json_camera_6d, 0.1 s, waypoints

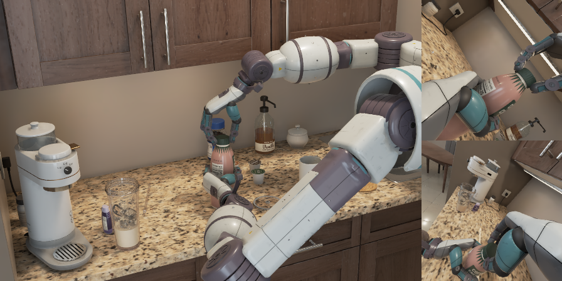R 33 -9 1767, 3 93 37, -100 3 2, 34, tips 21 25 153, 29 79 155, 6 79 155. L 58 96 1839, 42 -36 83, 91 11 -40, 39, tips 22 -30 151, 30 -95 152, 6 -85 152. Camera 867, -4 -93 -36
{"right": {"position": [0.033, -0.009, 1.767], "rotation": [-0.012, 0.366, -0.931, -0.999, 0.027, 0.023], "gripper": 0.034, "thumb": [0.021, 0.025, 0.153], "index": [0.029, 0.079, 0.155], "middle": [0.006, 0.079, 0.155]}, "left": {"position": [0.058, 0.096, 1.839], "rotation": [-0.055, -0.925, -0.377, 0.908, 0.111, -0.404], "gripper": 0.039, "thumb": [0.022, -0.030, 0.151], "index": [0.030, -0.095, 0.152], "middle": [0.006, -0.085, 0.152]}}

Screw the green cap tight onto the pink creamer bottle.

{"right": {"position": [0.033, -0.009, 1.768], "rotation": [-0.013, 0.367, -0.930, -0.999, 0.028, 0.025], "gripper": 0.019, "thumb": [0.025, 0.070, 0.138], "index": [0.029, 0.050, 0.143], "middle": [0.007, 0.063, 0.148]}, "left": {"position": [0.058, 0.097, 1.839], "rotation": [-0.052, -0.927, -0.371, 0.908, 0.111, -0.404], "gripper": 0.025, "thumb": [0.027, -0.068, 0.139], "index": [0.029, -0.068, 0.148], "middle": [0.006, -0.076, 0.149]}}
